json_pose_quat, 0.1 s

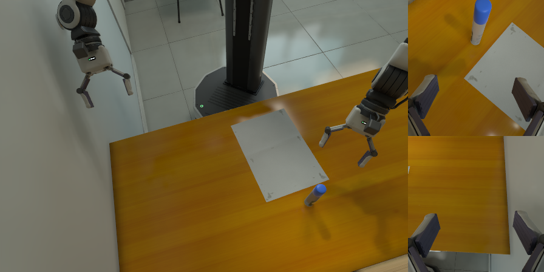R 743 -10 274, 48 56 -67, 76 -65 0, 96. L 540 569 123, 62 -11 -78, -7 -99 8, 96. Camera 963 451 771, -41 -32 -85, -49 86 -9
{"right": {"position": [0.743, -0.010, 0.274], "rotation": [0.168, -0.832, -0.380, -0.367], "gripper": 0.096}, "left": {"position": [0.540, 0.569, 0.123], "rotation": [0.050, 0.942, -0.022, 0.330], "gripper": 0.096}}

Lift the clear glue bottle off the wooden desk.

{"right": {"position": [0.744, -0.010, 0.275], "rotation": [0.168, -0.832, -0.380, -0.369]}, "left": {"position": [0.554, 0.567, 0.113], "rotation": [0.032, 0.923, -0.049, 0.379]}}
